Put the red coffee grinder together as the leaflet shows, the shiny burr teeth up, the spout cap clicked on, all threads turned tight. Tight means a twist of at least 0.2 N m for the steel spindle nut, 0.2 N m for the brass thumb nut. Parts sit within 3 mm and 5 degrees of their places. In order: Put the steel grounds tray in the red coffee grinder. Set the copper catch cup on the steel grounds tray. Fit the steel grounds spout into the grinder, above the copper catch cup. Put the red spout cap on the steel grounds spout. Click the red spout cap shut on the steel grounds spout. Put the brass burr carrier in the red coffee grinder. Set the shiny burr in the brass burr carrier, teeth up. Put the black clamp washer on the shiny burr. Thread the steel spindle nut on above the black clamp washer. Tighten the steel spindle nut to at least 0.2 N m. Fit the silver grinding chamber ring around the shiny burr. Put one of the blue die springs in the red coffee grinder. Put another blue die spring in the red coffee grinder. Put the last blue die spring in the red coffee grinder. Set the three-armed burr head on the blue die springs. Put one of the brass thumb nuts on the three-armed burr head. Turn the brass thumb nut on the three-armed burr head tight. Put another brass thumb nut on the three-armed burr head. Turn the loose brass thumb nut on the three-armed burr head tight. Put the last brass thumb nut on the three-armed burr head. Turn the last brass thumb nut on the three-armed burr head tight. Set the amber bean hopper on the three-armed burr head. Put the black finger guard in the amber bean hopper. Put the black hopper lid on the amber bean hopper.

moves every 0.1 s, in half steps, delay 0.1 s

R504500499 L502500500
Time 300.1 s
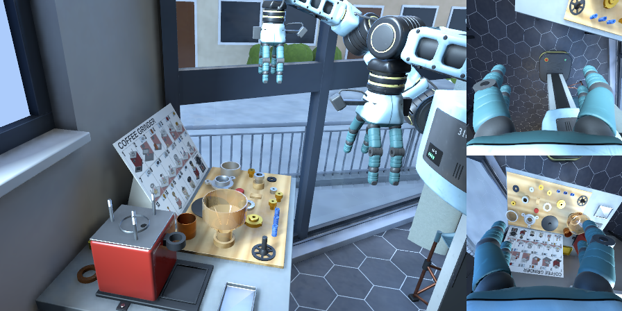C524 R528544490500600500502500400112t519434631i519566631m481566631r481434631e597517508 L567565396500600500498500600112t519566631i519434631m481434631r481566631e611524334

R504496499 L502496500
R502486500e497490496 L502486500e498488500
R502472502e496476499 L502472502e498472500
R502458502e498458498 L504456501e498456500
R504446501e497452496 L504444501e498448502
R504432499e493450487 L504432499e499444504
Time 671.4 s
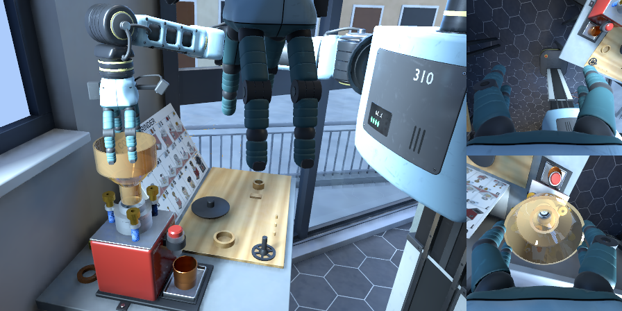C524 R449565406500600500520500402108t519438631i519562631m481563631r481438631e504524459 L508525327500600500482500598112t519566631i519434631m481434631r481566631e561483273

R502518500t499535503i501451501m501451501r501544503
R504512499i501451500m501450501r501544502
Ri501450500m501450501r501545502
Ri501451500m501451501r501544502
Ri501451500m501451501r501544502
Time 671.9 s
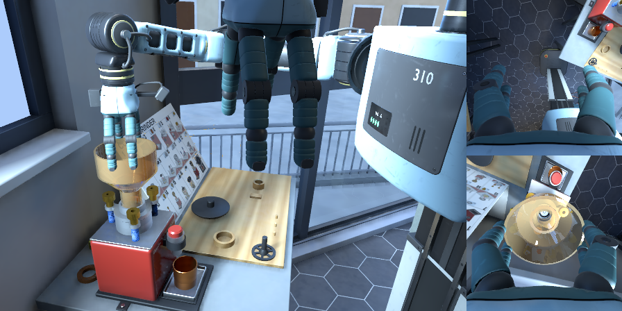C524 R449568406500600500520500402108t519438631i519562631m481563631r481438631e504525459 L508525327500600500482500598112t519566631i519434631m481434631r481566631e561483273

Ri501451500m501451501r501544502
Ri501451501m501451501r501544503
Ri501452501m501452501r501544503
R502500502i501452501m501452502r501543503
R502506502i501452501m501452502r501544503
R502514502t499526504i501463503m501463504r501533504
Rt500509502i500488503m500488503r500511503
R502506500t500499500i500501500m500501500r500499500
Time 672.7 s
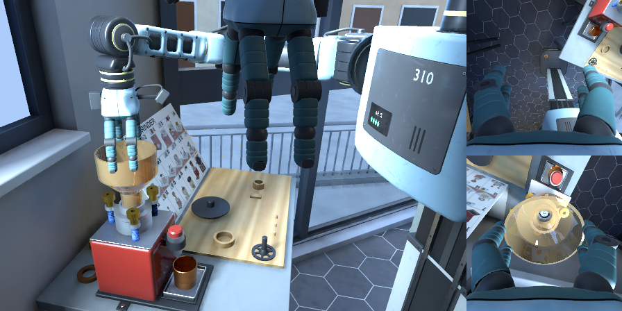C524 R449570406500600500520500402109t519438631i519562631m481563631r481438631e504526459 L508525327500600500482500598112t519566631i519434631m481434631r481566631e561483273

Rt500497500i500503500m500503500r500497500
Rt500495500i500504500m500504499r500495499
Rt500488495i500511495m500511494r500488494
hold
Rt499494496i500507496m500506496r500494496
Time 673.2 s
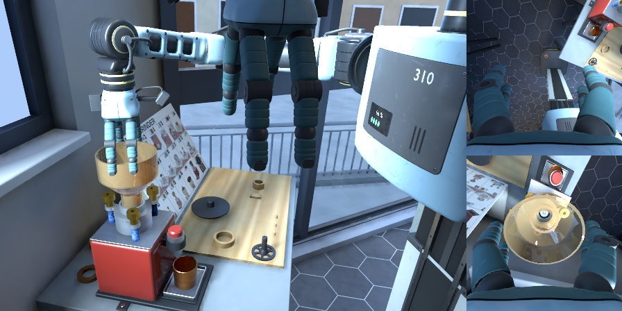C524 R449570406500600500520500402112t519428628i519571628m481572628r481428628e504526459 L508525327500600500482500598112t519566631i519434631m481434631r481566631e561483273

Ri500502498m500501499
Rt500501500
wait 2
R504472501t500506503i500495503m500495503r500505503
R507446503500498502500t500511505i500489505m500489505r500511505
R519420513498486502500t500511505m500489505r500511505
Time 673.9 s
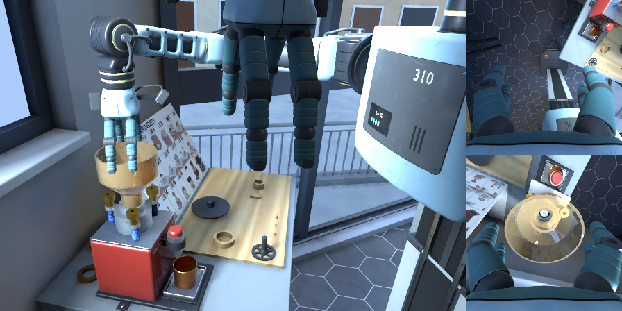C524 R449568406500600500520500402112t519428627i519573627m481573627r481427627e504526459 L508525327500600500482500598112t519566631i519434631m481434631r481566631e561483273

R536414528499470504500t500508503i500491503m500490503r500510503
R563436551497452507500t500514501i500487502m500488502r500513502
R583470571496438509500t500512500i500486501m500486501r500513501
R598508583494428509500t500511499i500487500m500488500r500512500
R602532584494424509500t500511500i500488500m500489500r500511500
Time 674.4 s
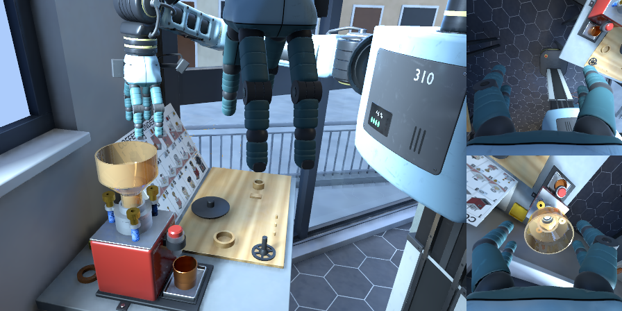C524 R459556415495600497547500411091t519448631i519555631m481555631r481445631e509522470 L508525326500600500482500598112t519566631i519434631m481434631r481566631e561483273

R603552576493422507500t500512500i500488500m500489500r500511500
R603564565491422508500t500513500i500488500m500489500r500511500
R604574553491422506500t500512500i500488500m500489500r500511500
R604582541489422504500t500512500i500488500m500489500r500511500
R602588529488422502500t500512500i500488500m500488500r500511500
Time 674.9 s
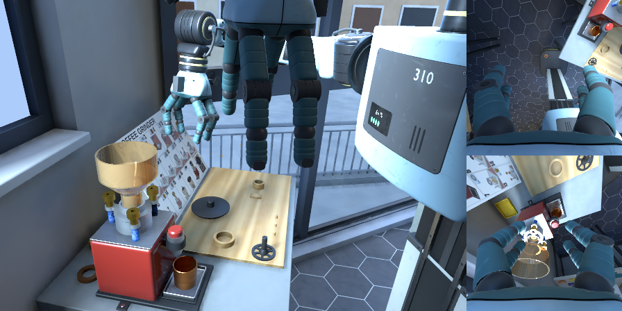C524 R477566429491599488584501445059t519464631i519539631m481540631r481460631e530526493 L508525327500600500482500598112t519566631i519434631m481434631r481566631e561483273

R597594518488422502500t500511500i500488500m500488500r500512500
R593598508488424500500t500505500i500489500m500488500r500512500
R590602501488424500500t500504500i500495500m500494500r500506500
R586602493487424498500i500496500m500494500r500506500
R585604487487424496500t500507498i500491497m500491497r500509497
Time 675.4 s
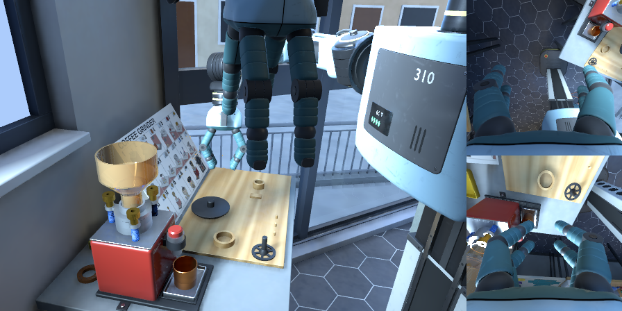C524 R497586432499597477600500499030t519477631i519523631m481525631r481475632e549526502 L508525327500600500482500598112t519566631i519434631m481434631r481566631e561483273

R582604484487424496500t500501500i500498500m500498500r500502500
R582606482487426494500r500501500
R580606480489434496500m500502501r500498501
R580604480491448496500
R578602481495468497500t500499500
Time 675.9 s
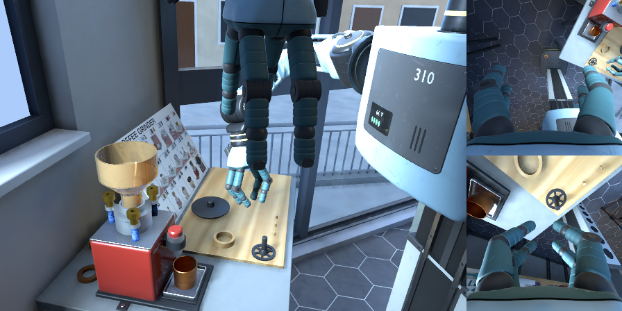C524 R516611429518594472584500554025t519480631i519521631m481521631r481479631e549529502 L508525327500600500482500598112t519566631i519434631m481434631r481566631e561483273

R572598484
R555584487
R535566491
R517540495
hold
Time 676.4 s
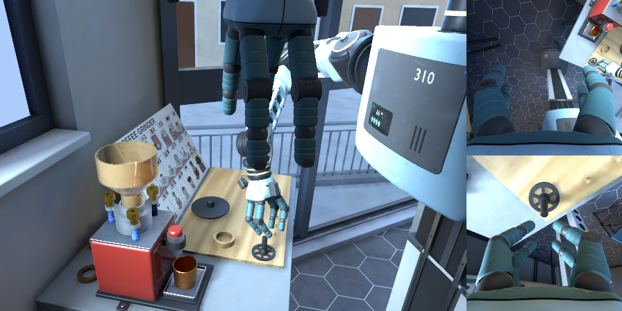C524 R528630426522594473578500562026t519479631i519521631m481521631r481479631e545537499 L508525327500600500482500598112t519566631i519434631m481434631r481566631e561483273

R504504499
hold
hold
R502510500
R500522500
R500532500500500502500e482512491
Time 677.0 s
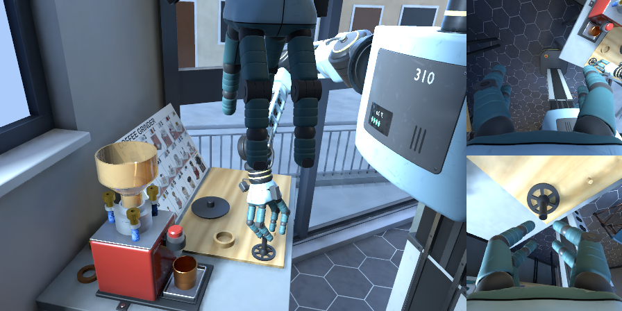C524 R529631426522594473578500562026t519479631i519521631m481521631r481479631e544538499 L508525327500600500482500598112t519566631i519434631m481434631r481566631e561483273

R500532500e484514491
R500522500e489508494
R502510500
hold
Rt500505500i500495500m500495500r500505500
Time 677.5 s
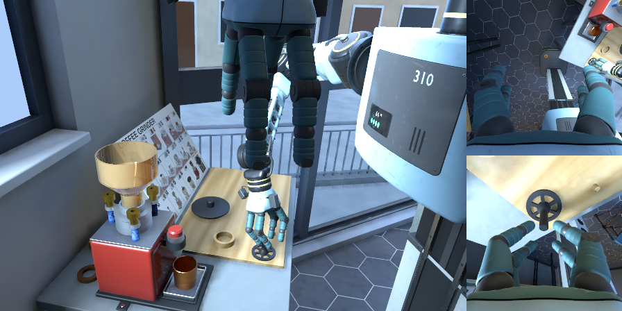C524 R528637426521594473578500562026t519479631i519521631m481521631r481479631e542540498 L508525327500600500482500598112t519566631i519434631m481434631r481566631e561483273

hold
Rt500505500i500495500m500495500r500505500
Rt500505500i500495500m500495500r500505500
Rt500505500i500495500m500495500r500505500
Rt500505500i500495500m500495500r500505500
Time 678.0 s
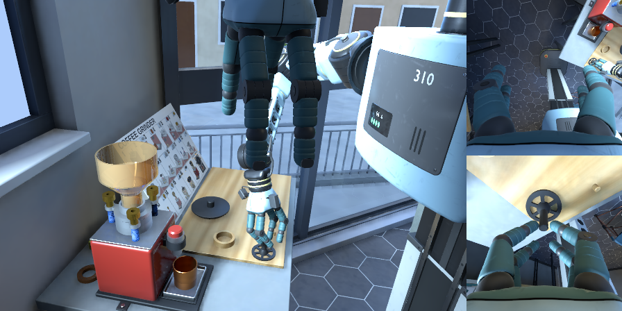C524 R528637426521594473578500562014t519485631i519515631m481515631r481484631e542540497 L508525327500600500482500598112t519566631i519434631m481434631r481566631e561483273

Rt499500500i500499500m500495500r500505500
Rt500499500m500495500r500505500
Rm500495500r500505500
Rm500495500r500505500
Rt500504498i500494498m500497498r500503498
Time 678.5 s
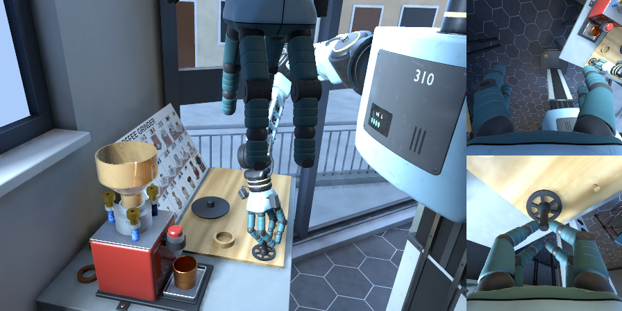C524 R528637426521594473578500562012t519486632i519514632m481508631r481492631e542540497 L508525327500600500482500598112t519566631i519434631m481434631r481566631e561483273

Rt500506498i500491497m500495497r500505497
R502498500
R502488500m500495498r500505498
R502478500
R502472500t500505498
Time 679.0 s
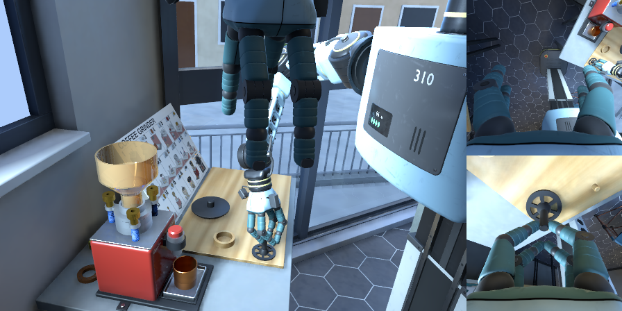C524 R528637426521594473578500562010t519487631i519513631m481506630r481494630e542540498 L508525327500600500482500598112t519566631i519434631m481434631r481566631e561483273

R502472500
R502480498
hold
hold
hold
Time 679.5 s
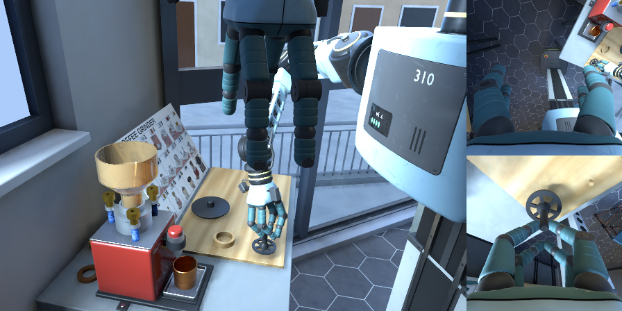C524 R528632426521594473578500562009t519487631i519513631m481506630r481494630e544538499 L508525327500600500482500598112t519566631i519434631m481434631r481566631e561483273

R491470496
R478438492
R463406487
R452390485
R446382482
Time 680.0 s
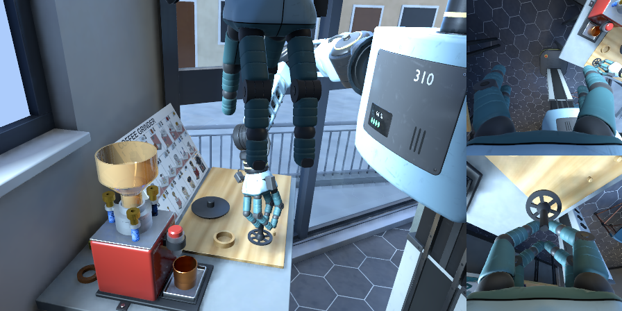C524 R524621425521594473578501562009t519487631i519513631m481506630r481494630e545535500 L508525327500600500482500598112t519566631i519434631m481434631r481566631e561483273

R443380481
R441380481
R441380479
R439380479
R437380478500498498500
